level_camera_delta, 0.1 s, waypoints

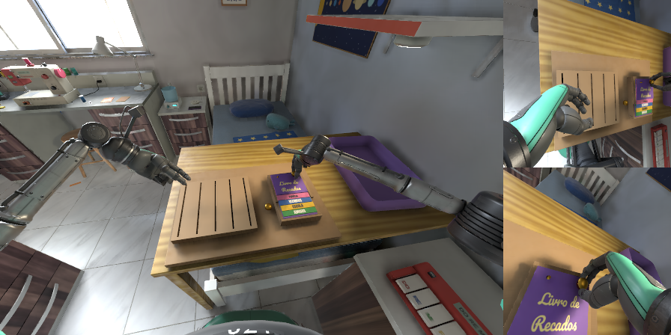R 178 473 472, -1 100 0, 16 0 99, 15, tips 14 29 124, 24 60 125, 8 57 125, -10 43 56, -22 42 51. L -206 369 341, 82 45 -35, 11 -73 -67, 21, tips 11 -37 124, 21 -80 125, 4 -67 125, -10 -40 66, -22 -39 59. Base. Head -2 41. Camera 556, 0 69 73, 100 0 0

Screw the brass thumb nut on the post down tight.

R498500499500518499485t509532487i497485494m498483491r500500500l501498501 L500500500t500500500i499500500r500500500l500500501 B500500500 E502499
